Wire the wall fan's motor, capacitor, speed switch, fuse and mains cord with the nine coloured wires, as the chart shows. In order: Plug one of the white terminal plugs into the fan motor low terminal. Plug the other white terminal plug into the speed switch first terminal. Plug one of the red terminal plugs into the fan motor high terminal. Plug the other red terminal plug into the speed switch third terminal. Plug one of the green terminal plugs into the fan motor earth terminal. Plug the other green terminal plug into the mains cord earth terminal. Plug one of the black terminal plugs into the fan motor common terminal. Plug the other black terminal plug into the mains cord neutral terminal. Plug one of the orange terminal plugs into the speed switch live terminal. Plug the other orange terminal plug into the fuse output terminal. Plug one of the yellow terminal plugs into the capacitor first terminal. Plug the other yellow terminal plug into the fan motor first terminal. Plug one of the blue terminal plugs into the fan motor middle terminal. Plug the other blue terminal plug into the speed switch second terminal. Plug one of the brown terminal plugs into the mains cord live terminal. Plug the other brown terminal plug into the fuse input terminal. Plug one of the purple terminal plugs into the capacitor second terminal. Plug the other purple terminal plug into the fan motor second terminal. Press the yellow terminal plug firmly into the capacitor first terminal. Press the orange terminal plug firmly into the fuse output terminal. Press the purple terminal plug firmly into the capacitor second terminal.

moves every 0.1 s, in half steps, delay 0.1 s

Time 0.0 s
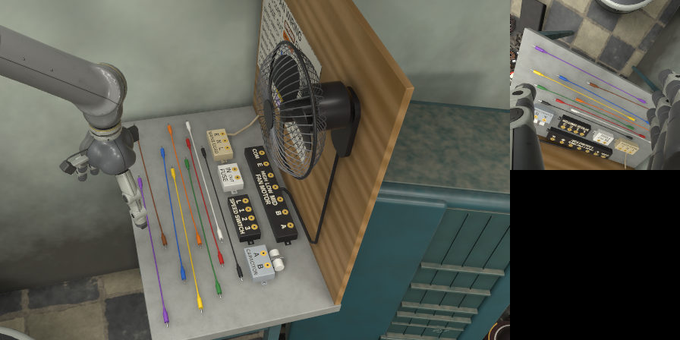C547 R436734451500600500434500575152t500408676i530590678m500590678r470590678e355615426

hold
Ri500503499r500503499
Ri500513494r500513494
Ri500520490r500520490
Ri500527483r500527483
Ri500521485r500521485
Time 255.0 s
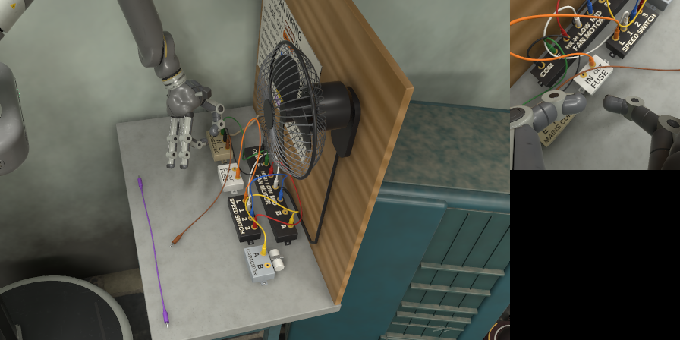C547 R481768525554579470437515424019t500477658i530625657m500520660r470625657e411621532

R470514397516546475500
R470516395520548484500
R468516392523550492500e515506495
R471516399522548502500
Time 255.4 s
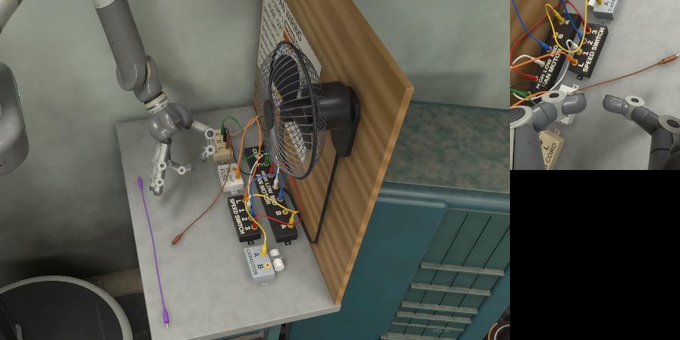C547 R474770502554575462418535454019t500477658i530625657m500520660r470625657e407624536

R476518411521544512500
R483518430518538518500
R487520447514532519500
R492522461510528519500
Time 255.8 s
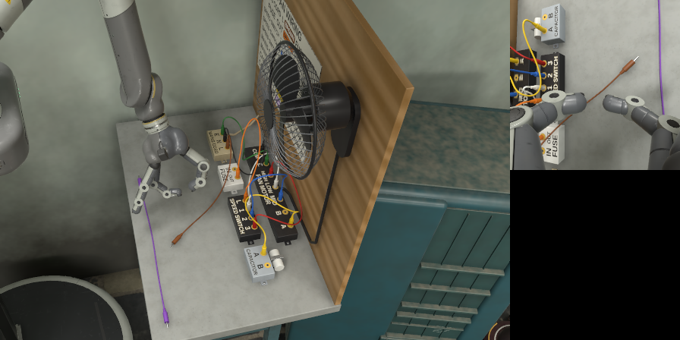C547 R469774484534585460406532487019t500477658i530625657m500520660r470625657e421621525

R497522472508524521500
R500522478508520521500
R500522482506520521500
R499522488506520523500
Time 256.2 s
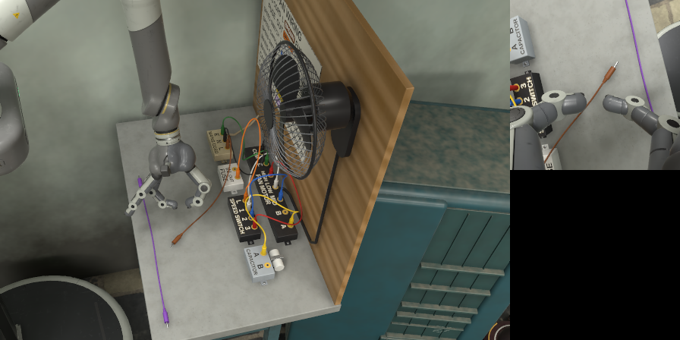C547 R467780478514591461402518506019t500477658i530625657m500520660r470625657e440620503

R501520490506520525500
R501518490504522526500
R503516492503522526500
R502512496504518522500
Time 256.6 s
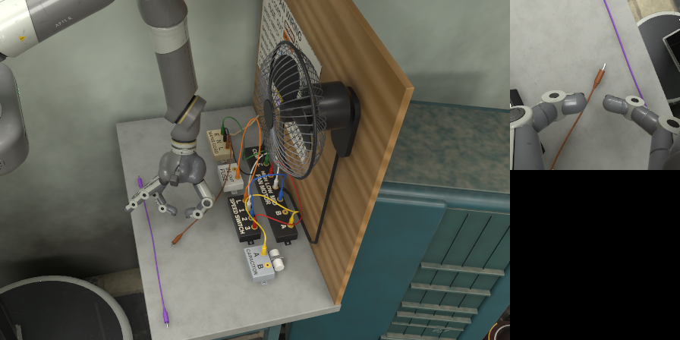C547 R467784476491592463402499522019t500477658i530625657m500520660r470625657e452626482

hold
R500500500502502504500
R498500500
hold
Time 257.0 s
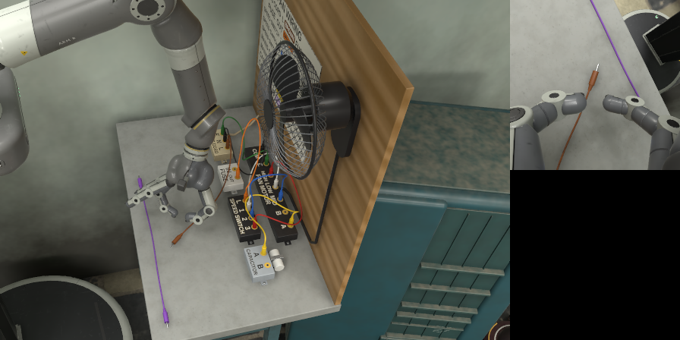C547 R467785476481592465404491528019t500477658i530625657m500520660r470625657e454629477

R500506498500504500500
R500512496500514500500e510516477
R499524492498522500500e518528460
R499538486500526500500e522542456
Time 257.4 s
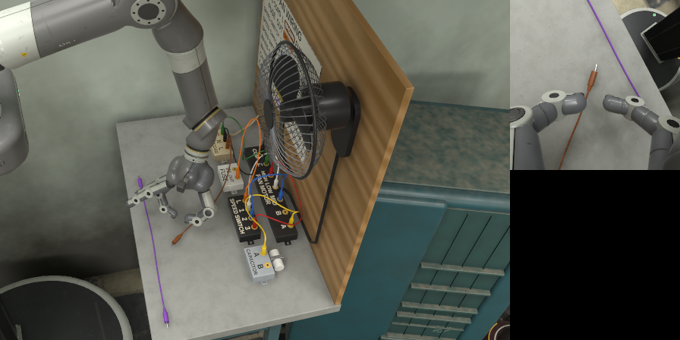C547 R467787475479592466407491534019t500477658i530625657m500520660r470625657e457632472

R497542486500526500500e520544462
R497534490500526500500e513534465
R499522494500520498500e509524467
R500514496e506518474
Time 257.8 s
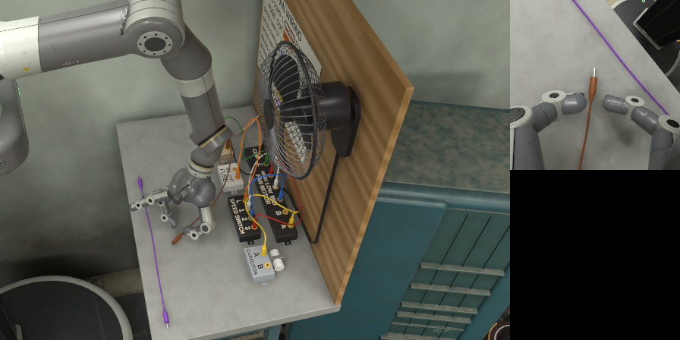C547 R466795473472591471415491552019t500477658i530625657m500520660r470625657e460641464

R500516498500502500500
R500520502
R498522500
R500518500
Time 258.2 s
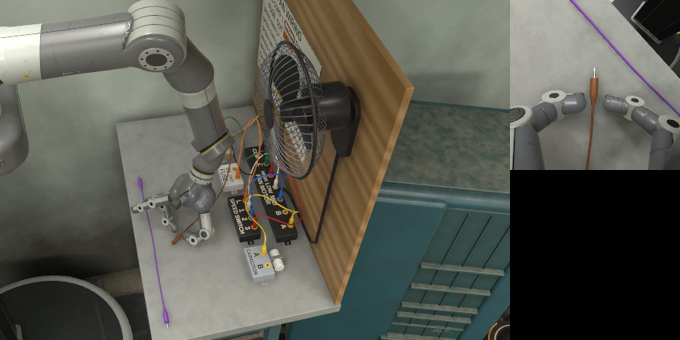C547 R466799473472591471416491554019t500477658i530625657m500520660r470625657e461645463

R500510500
R498508502502500500500
Rt500498503
hold
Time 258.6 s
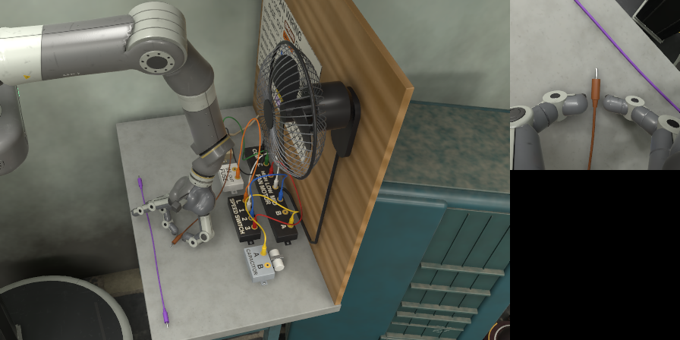C547 R466800472473592471416492554017t500479656i530625657m500520660r470625657e461645463

Rt500497504
R498508502t500502502m500495500
Rt500503502
Rm500495500
Rt500502502m500495500
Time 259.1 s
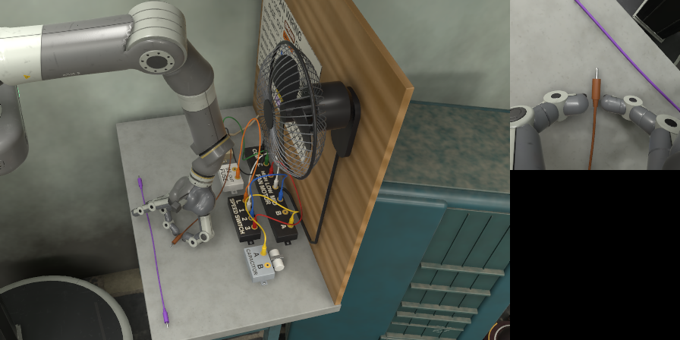C547 R467800472473592471416492554011t500481656i530625657m500516660r470625657e461645463

Rt500502502m500495500
Rt500499502m500495500
R496508504t500497502m500495500
Rt500499501m500498499
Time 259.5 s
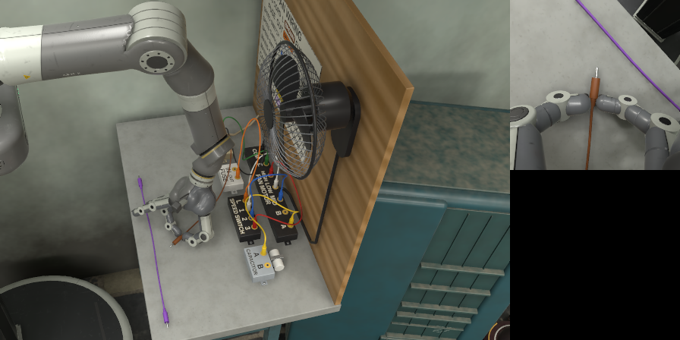C547 R467800472473592471416492554005t500482656i530625657m500510660r470625657e461645463

Rt500505499i500496504m500492495r500497502
Rt500511496i500493506m500484490r500494505
Rt500513494i500493506m500480486r500493506
Ri500492506r500492506
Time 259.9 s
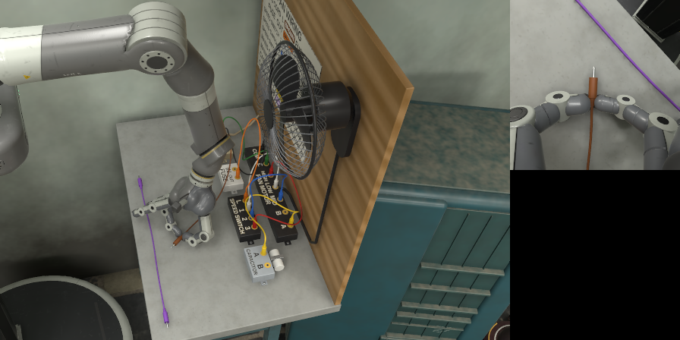C547 R466800472473592471416492554004t500483656i530620661m500510660r470622660e461645463

R496506504t500514494i500492506m500478485r500492506
R496498502i500492506r500492506
R498490500i500492505r500492506
R500478500i500492505m500477484r500492506
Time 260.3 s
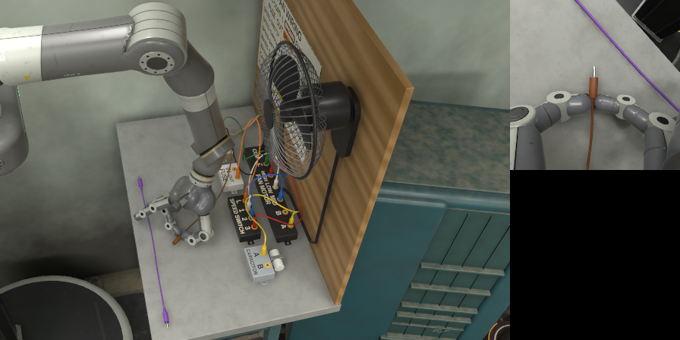C547 R466799473472592472416491554003t500484657i530611668m500510661r470617663e461644462

R500472500t500512493i500492505m500478485r500492505
R500476500t500509495i500492505m500483489r500492505
R500486500t500505497i500492504m500489493r500492505
R500494500i500496502r500492505
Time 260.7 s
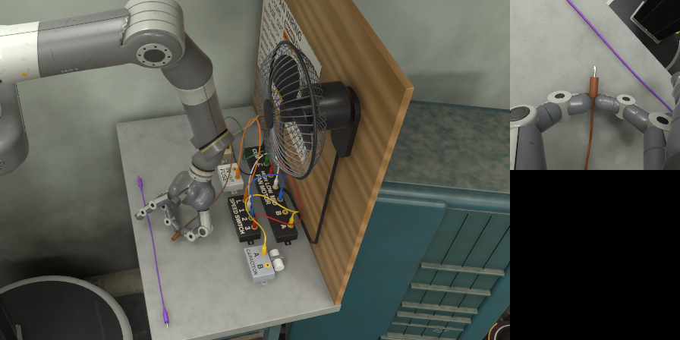C547 R466794473472592472416491554003t500484658i530601674m500510661r470607670e460640462

Ri500498501r500492504
Ri500498501
hold
R500496500505500494500i500499500r500496502
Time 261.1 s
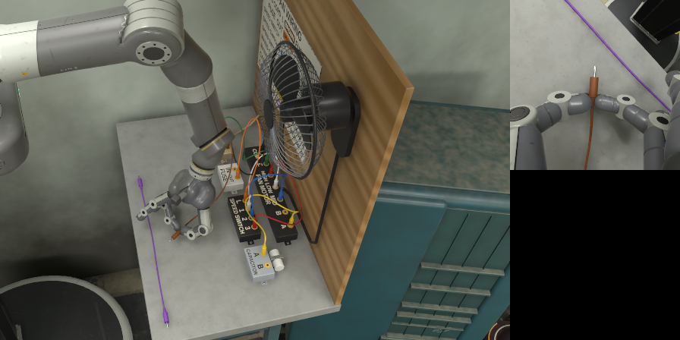C547 R466794473472592472416491554003t500483658i530597676m500510661r470598675e460639462

R502486502518498484500
R503474506527496474500i500499500
R503462510531496471500t500507496i500498500m500487492r500499500
R505454515533496471500t500509495m500485490
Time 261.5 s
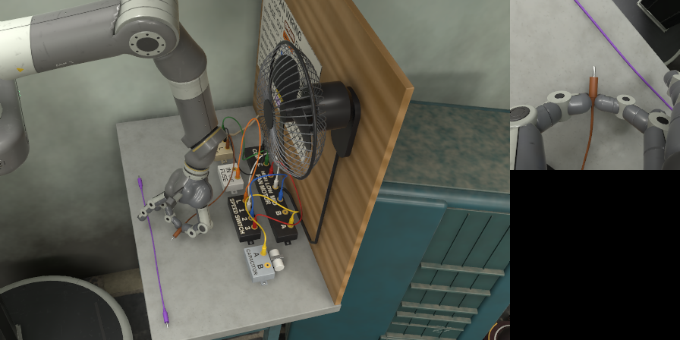C547 R467790474486598485414496552003t500483658i530596676m500510661r470594677e456627458

R509452515531496475500t500510494m500482488
R508454517528496477500t500512493m500480487
R506456519528494477500t500511493m500481487
R508458523528494479500t500512493m500480487
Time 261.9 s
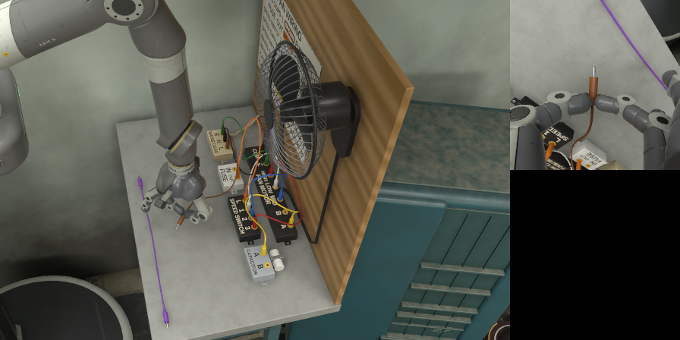C547 R469780478505600507413501549003t500483658i530594676m500510661r470594676e448613465

R515460528528494479500t500513492m500478485
R525466535531494475500t500514491m500477484
R533470551535492473500
R543476572537490473500
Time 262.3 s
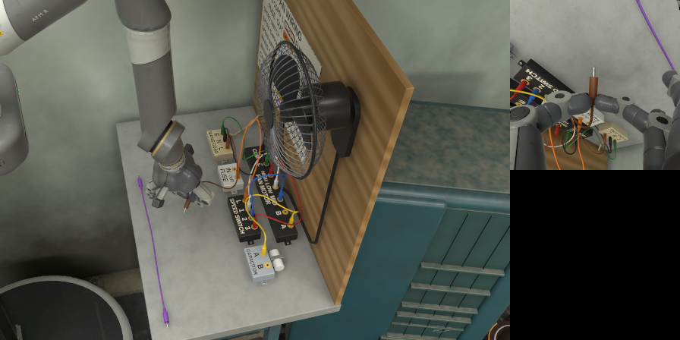C547 R473771486522593529411507545003t500483658i530594676m500510661r470594676e445609472

R556486590538488476500
R565492601538488482500
R566492609533490487500
R564494607527490493500
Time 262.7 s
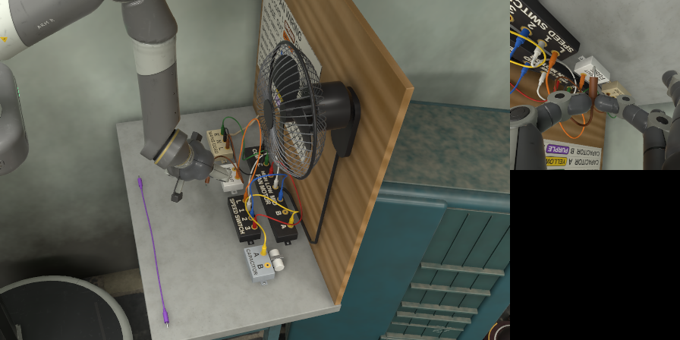C547 R486767506532577555409509540003t500483658i530594676m500510661r470594676e450617469

R561498602522492500500
R554512586518494504500
R540532562514496505500
R524548540508498505500
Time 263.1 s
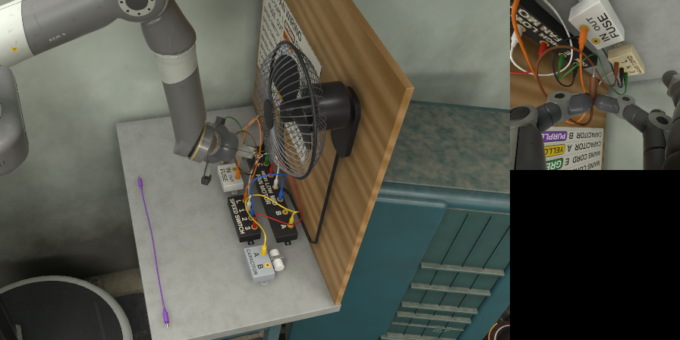C547 R498769527528568568407503535003t500483658i530594676m500510661r470594676e455628471

R512556521504498502500
R503552510t500515491m500476483
R502538502
R502522502500502500500t500514492i500500501m500477485
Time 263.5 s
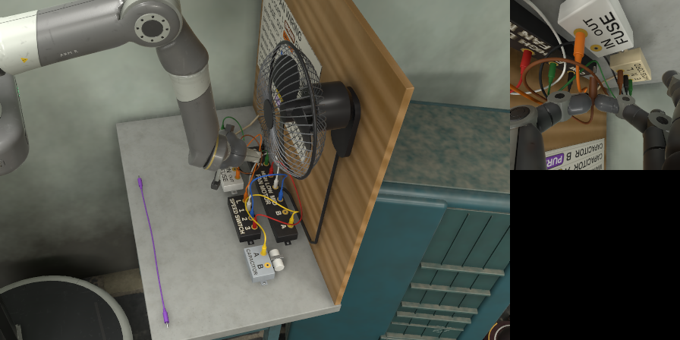C547 R500780532525567570406500534003t500484658i530594676m500510661r470594676e459639472

R500510500t500511494i500498501m500482489r500498501
Rt500508496i500497502m500487492r500497501
Ri500498501r500499501
Ri500501500r500501500
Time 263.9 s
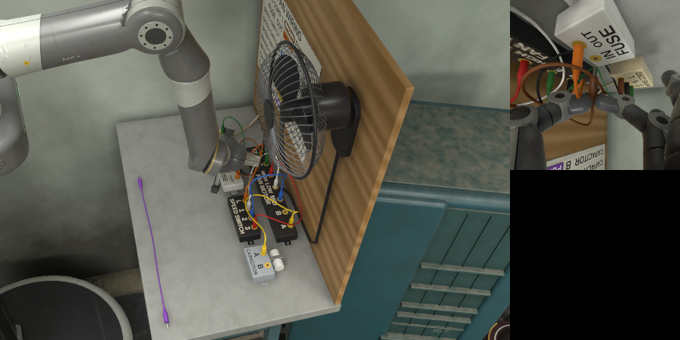C547 R500782532526567570406500535003t500484658i530593677m500510661r470592677e459640472

hold
hold
hold
hold
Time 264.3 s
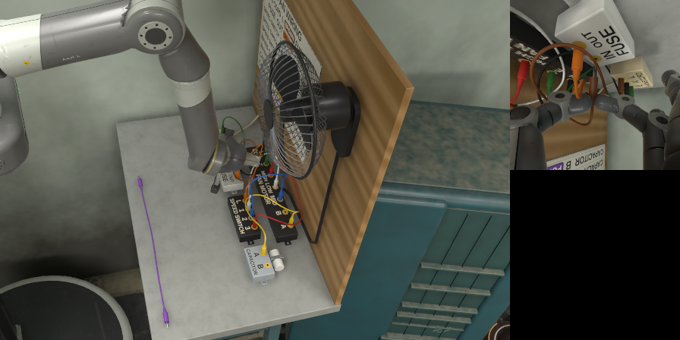C547 R500782532526567570406500535003t500484658i530594677m500510661r470594677e459640472

hold
R500506502
R500514504
R498514504
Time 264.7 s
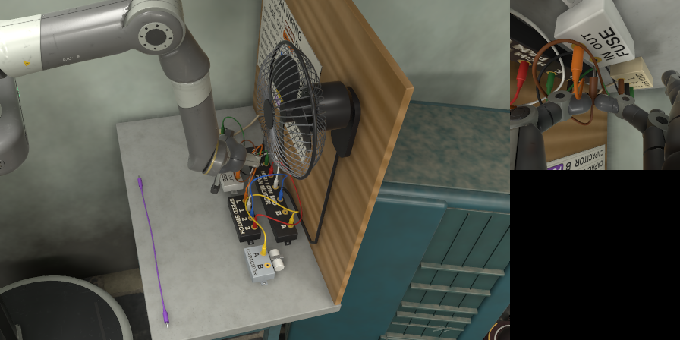C547 R500783532526567570406500535003t500484658i530594677m500510661r470594677e459641472

R498510500
R500508498
R500508496
R497506494494500503500
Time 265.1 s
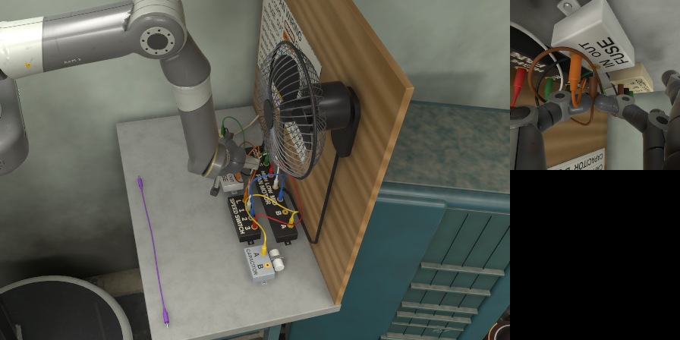C547 R500785532526567570406500535003t500484658i530594677m500510661r470594677e460643472

R495504489485500507500t500509495m500485491r500501499
R493506485479500508500t500510494i500501499m500483490
R494508483477500508500t500512493m500481488
R495510485475500510500t500513492m500479486
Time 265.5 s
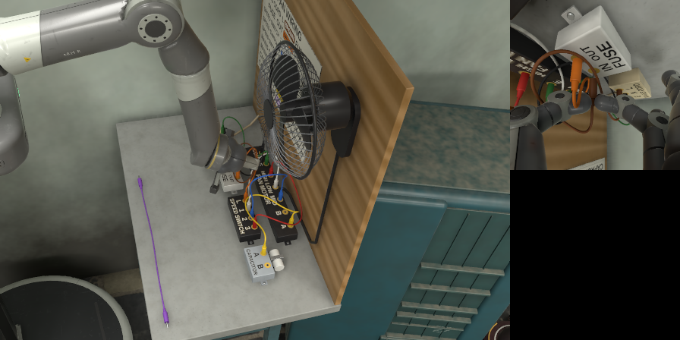C547 R499785529523576560406500535003t500483659i530594676m500510661r470594676e458638477

R497510494475500510500t500515491m500477484
R500512500t500514492i500499500m500478486
R500514498494500501500t500515491m500477485
R500518498t500516490m500475483
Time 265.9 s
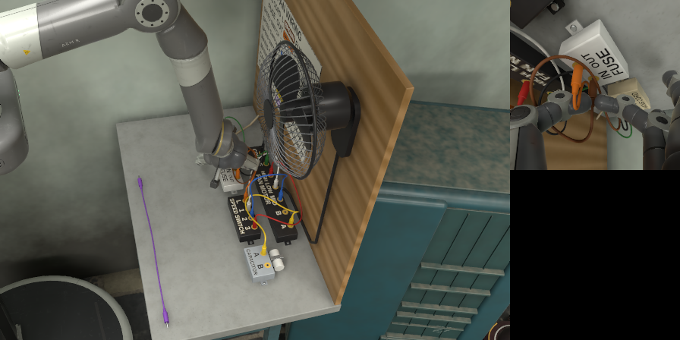C547 R499787529519583552406500535003t500484659i530594676m500510661r470595676e456636482

R500520498i500501500
R500520500
R500514500
hold
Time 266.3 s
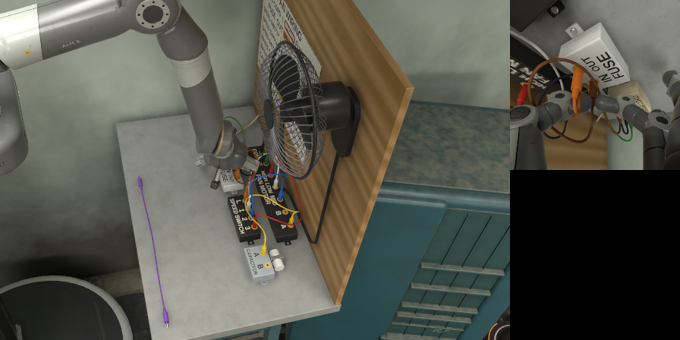C547 R499788529519584551406501535003t500484658i530595676m500510661r470595676e456637482

hold
R500508500
R500504500
R500500500
R500496500
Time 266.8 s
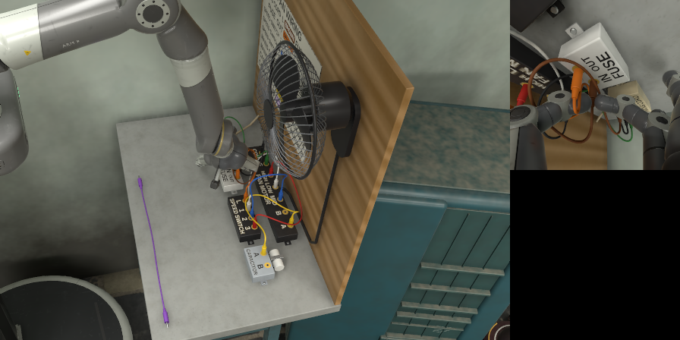C547 R499788529519584551406500535003t500484659i530595676m500510661r470595676e456636482

hold
Rt500513492i500498501m500479486r500499501
Rt500514492i500499501
Rt500515491m500477484
Rt500516490i500501500m500476483r500501500
Rt500511493i500508496m500484488r500508496
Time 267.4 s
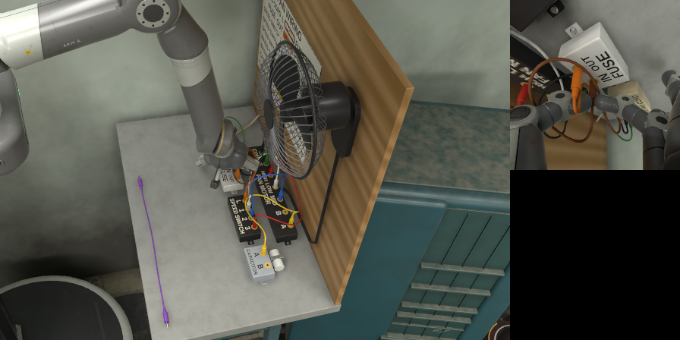C547 R499788529519584551406500535002t500484659i530594677m500509662r470594677e456636482

Rt500501497i500517491m500498495r500520488
Rt500494500i500526483m500509498r500521487
Rt500493500m500511499r500516489
Rt500493500m500511501r500512491
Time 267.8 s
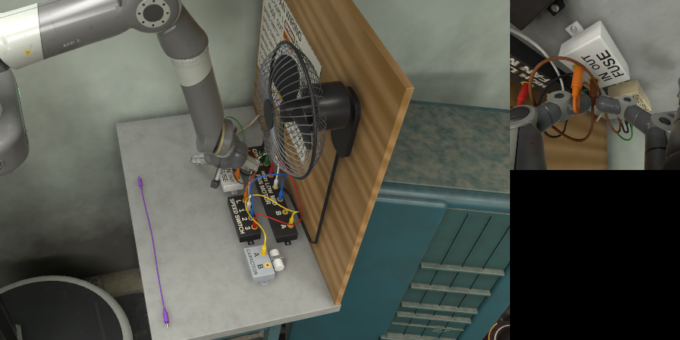C547 R499787529519584551406500535012t500480658i530618663m500516659r470615664e456636482

Rt500495499i500507494m500505501r500509493
hold
Rr500503497
R498494496
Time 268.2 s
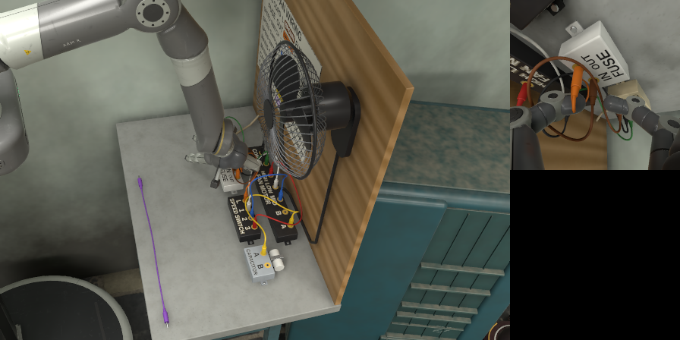C547 R499787529519584551406500534021t500476657i530624657m500521660r470624658e456636482

R497486492r500501499
R496472484
R490460477500498500500t500501500
R487448467502496500500
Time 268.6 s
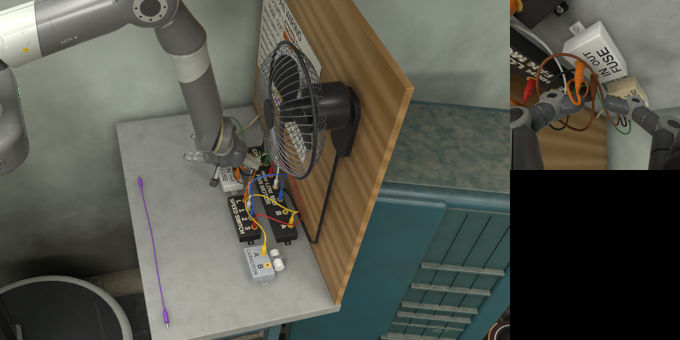C547 R498782526519584551406501534022t500475658i530624657m500521660r470625657e454630480

R484442456504492502500t500502500
R481442442502490502500t500502500
R477446429502488502500
R470462415500486500500
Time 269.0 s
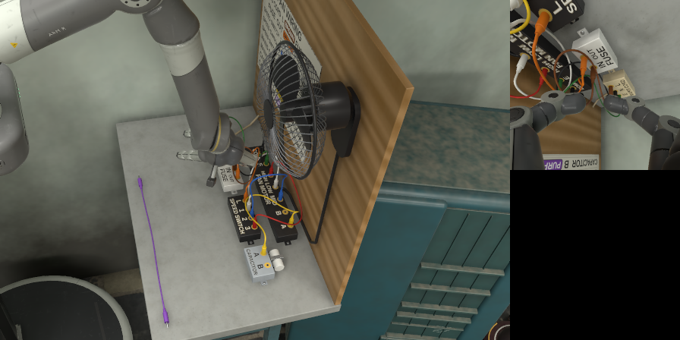C547 R494769513515583554404500528020t500477658i530625657m500521660r470625657e450618471

R465480398498486500500
R461498386494484501500
R459508382492484501500
R457514381486484499500
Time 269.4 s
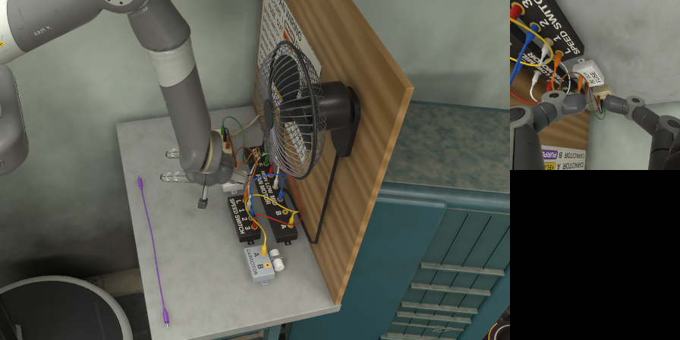C547 R485767489510585551401501516020t500477658i530625657m500521660r470625657e449614460

R457514379482482498500
R459512380478482500500
R457512379472482499500
R457512381468482499500
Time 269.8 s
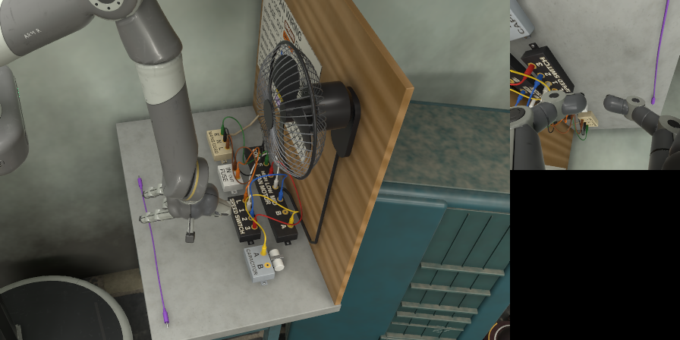C547 R476770462505592538400505503020t500477658i530625657m500521660r470625657e447612454

R457512383464484499500
R461512386460484500500
R462514390458484500500
R469522409458484500500e506508505
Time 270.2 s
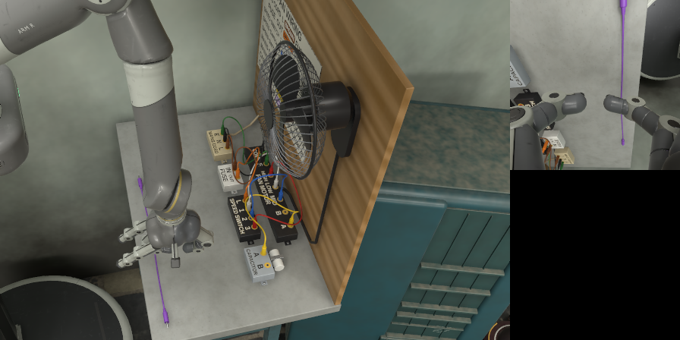C547 R467773436503599512401505488020t500477658i530625657m500521660r470625657e446610453

R473532427460486502500e512518497
R482542452462488502500e516528479
R487550471464490503500e520538462
R494550483466492501500e525548474
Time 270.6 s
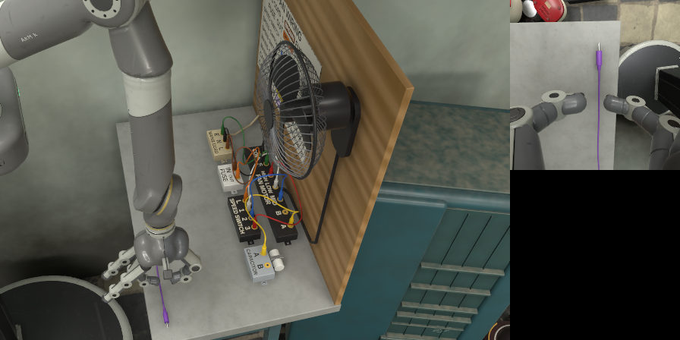C547 R463781424502599485402499478020t500477658i530625657m500521660r470625657e449616448

R491548489466492501500e532558505
R498538496468492501500e530554539
R500526500472492501500e525546557
R500514500482496500500
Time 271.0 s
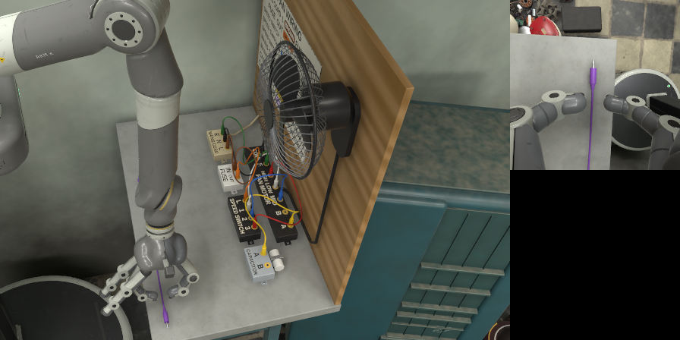C547 R461790421502593463404492473020t500477658i530625657m500521660r470625657e455627453

hold
hold
hold
hold
